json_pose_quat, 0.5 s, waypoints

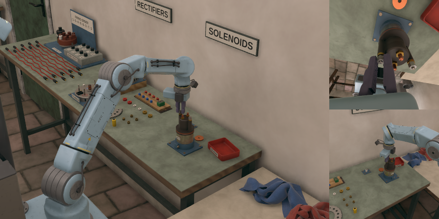R 660 114 165, 0 0 -100, 49 -87 0, 12. Camera -400 -1164 1080, 53 70 -48, 79 -61 -1
{"arm": {"position": [0.660, 0.114, 0.165], "rotation": [0.000, -0.968, -0.252, 0.002], "gripper": 0.012}}

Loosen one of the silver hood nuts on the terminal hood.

{"arm": {"position": [0.663, 0.118, 0.165], "rotation": [-0.002, -0.743, -0.670, 0.002], "gripper": 0.007}}
